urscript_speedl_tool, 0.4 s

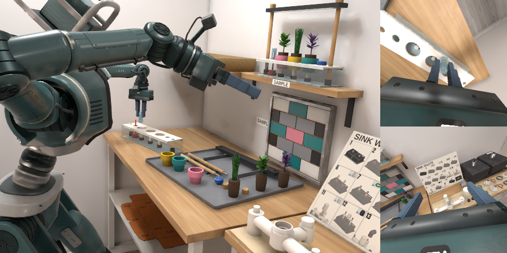R 119 93 755, 90 40 15, 16 0 -99, 110. L -218 363 1687, 0 100 -1, -92 0 39, 19. Base. Camera 517, 1 24 97, 100 -5 0

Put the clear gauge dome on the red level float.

speedl(in_tool([0.000, 0.000, 0.000, 0.00, 0.00, 0.00]), a=5) # right
rq_move(0) # right
speedl(in_tool([-0.171, 0.146, -0.013, 0.01, -0.01, -0.08]), a=5) # left
rq_move(221) # left
set_base([0.000, 0.000, 0.000])
